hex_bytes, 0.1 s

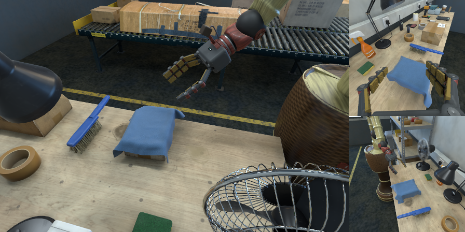R 3 331 498, -77 59 -25, -31 0 95, 110. Camera 576, 1 67 74, 100 -1 0

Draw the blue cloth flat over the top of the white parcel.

8077FC7E78008008002B5
